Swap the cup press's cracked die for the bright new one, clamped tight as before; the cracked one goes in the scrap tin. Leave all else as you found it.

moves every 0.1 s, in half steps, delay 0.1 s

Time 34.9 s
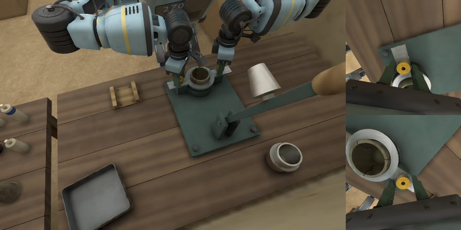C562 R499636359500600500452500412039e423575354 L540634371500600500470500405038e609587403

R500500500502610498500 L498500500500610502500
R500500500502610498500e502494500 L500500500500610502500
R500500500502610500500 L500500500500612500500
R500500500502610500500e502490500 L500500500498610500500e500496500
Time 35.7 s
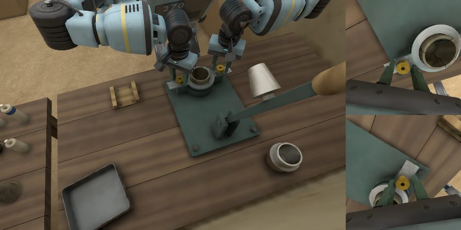C562 R499636359500600500417500556039e423572354 L540634371500600500408500540038e609587403

R500500500500566500500 L500500500500564500500
R500500500500524500461 L500500500500524500462
R500500500500504500500
R500500500500492500500 L500500500500492500500e506494503
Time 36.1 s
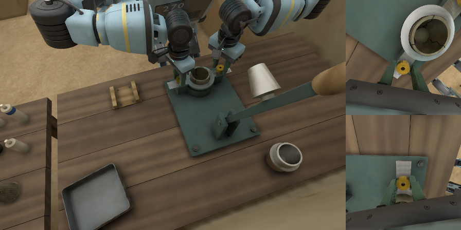C562 R500636358500600500446500584028e423571354 L540633370500600500431500572029e609588402

R500500502500454500500 L500500502500454500500e506494503
R500500502500412500500 L500500502500412500500
R500500502500392502500e498502500 L500500502500392500500
R498500500498390502500 L500500502500390500500
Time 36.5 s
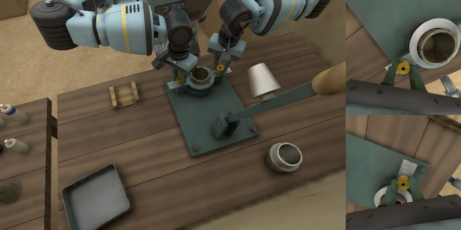C562 R500636359500600500415500553027e423572354 L540633370500600500406500535028e609587403

R498500500498388500500 L500500502500390500500e500496500
R498500502498388502500 L500500502500388498500
R498500502498388502500e500504498 L500500502502390498500
R498500502498388500500 L500500502502390500500
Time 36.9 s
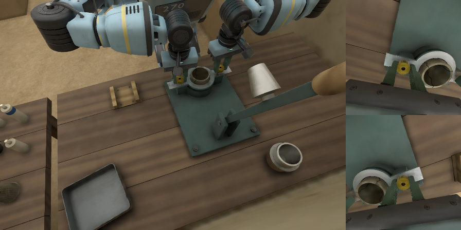C562 R500636359500600500404500473027e423573354 L540633370500600499411500454028e609587403

R498500502498388500500 L500500502500388500500
R498500502498388502500e498502500 L500500502500388498500e500496500
R498500502498388502500 L498500502500388498500
R498500500498388502500 L498500500500388498500
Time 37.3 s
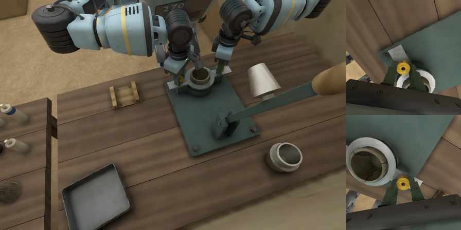C562 R500636359500600501466501406027e423575354 L540633370500600499485499401028e609587403

R498500500498388502500e498502500 L498500500502388500500e502498500
R498500500496390501500 L500500500500388500500
R498500500496390499500 L500500502500390500500
R498500500496388499500e500504500 L500500502500390500500
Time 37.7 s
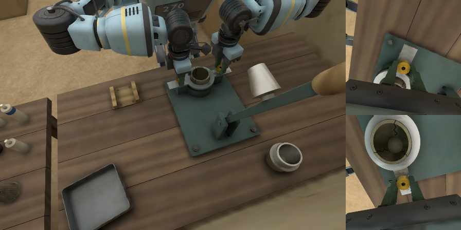C562 R500636359500600501537501407027e423576354 L540633370500600500555500416027e609587402

R498500500496388501500 L500500502500390500500e498496500
R498500500496390501500 L500500502500390500500
R498500500498390500500 L500500502500390500500
R498500500500390500500 L500500502502390498500e502498500
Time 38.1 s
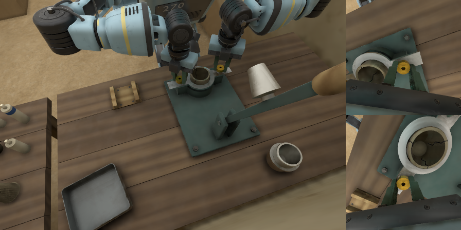C562 R500635359500600500594500466027e423576354 L540633370500600500599500485027e609587403

R498498500500388502500 L500500502502388498500
R498498500498390502500 L500498500500388500500
R498498500498390502500e498500500 L500498500500390500500
R498496500498390502500 L500498500500390500500e500494500
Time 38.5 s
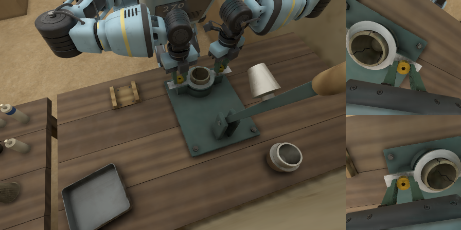C562 R500635359500600500583500556027e422578354 L540633370500600500571500571027e609587403

R498496500498388502500 L498496500500388498500
R498496500500396502500 L498496500500396498500
R500498500500434502500 L500498500500434500500
hold
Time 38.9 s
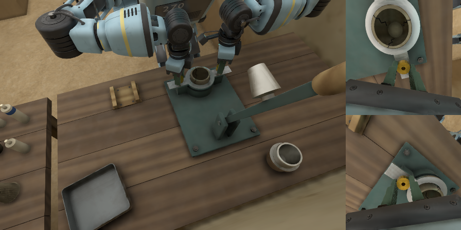C562 R500635359500600500528500596027e423579354 L540633370500600500509500600027e609586403

hold
L498500500500500500500
hold
R500498500 L500498500
R500490500 L500490500
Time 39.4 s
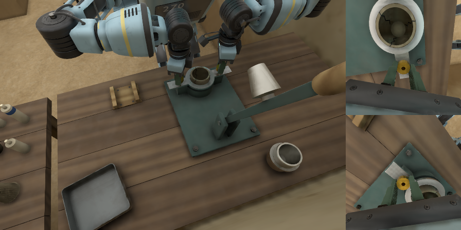C562 R500635359500600500527500596027e423579354 L540633370500600500507500600027e609586403

R498480500 L500478500
R496468499500504500500 L504466502500508500500
R492462499500516500500e489474505 L512462504500522500500
R477474493500544500500e475480509 L525476509500552500500
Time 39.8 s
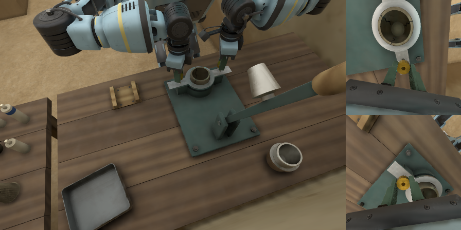C562 R499630358500600500529500596027e422577354 L540627371500600500512500599027e609584403

R461492487500570500500e460492513 L539492513500578500500e531496522
R456502484502582498500e454498516 L545502514500586500500e537504527
R456500484500586498500 L545502514500590500500e537504529
R453502486500586500500 L544502516502590500500
